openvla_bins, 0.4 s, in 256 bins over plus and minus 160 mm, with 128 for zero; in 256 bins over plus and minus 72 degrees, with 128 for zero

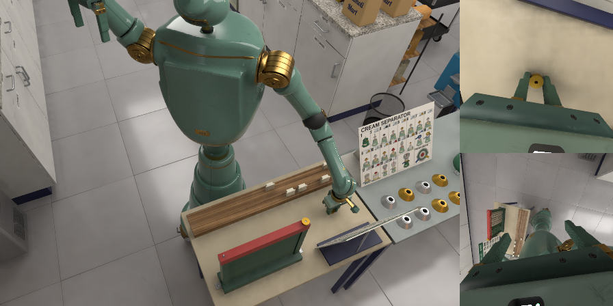R -360 -323 884, -5 71 70, -75 -49 45, 110. L 453 255 1506, 1 62 79, -92 32 -24, 27. Base. Camera 1364, 0 -61 -79

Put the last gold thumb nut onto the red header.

128 128 128 128 128 128 255 106 102 83 128 128 127 35 128 128 128
